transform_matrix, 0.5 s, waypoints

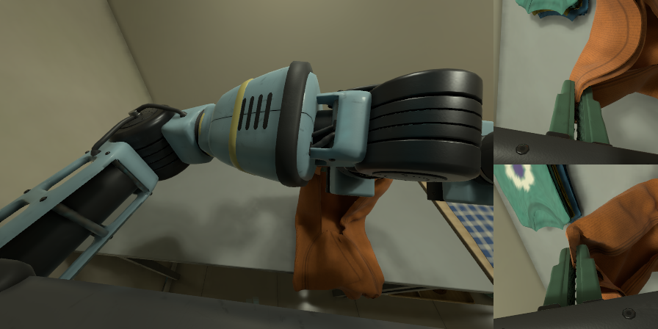R 449 -267 1000, 56 10 -82, -82 -1 -57, 4. L 447 -134 999, 57 -10 -82, -82 0 -57, 5. Base. Head 6 49. Camera 209 8 1254, 66 7 -75, 10 -99 0
right matrix: 0.062 -0.823 0.565 0.449 -0.995 -0.007 0.099 -0.267 -0.078 -0.568 -0.819 1.000; gripper: 0.004
left matrix: -0.055 -0.822 0.566 0.447 -0.995 -0.003 -0.100 -0.134 0.084 -0.569 -0.818 0.999; gripper: 0.005
base: 0.000 0.000 0.000
head: 0.100 0.851

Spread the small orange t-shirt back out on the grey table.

right matrix: 0.062 -0.819 0.570 0.447 -0.995 -0.006 0.099 -0.270 -0.078 -0.574 -0.815 1.000; gripper: 0.003
left matrix: -0.054 -0.822 0.567 0.446 -0.994 -0.008 -0.106 -0.134 0.092 -0.569 -0.817 0.999; gripper: 0.000
base: 0.002 0.001 0.000
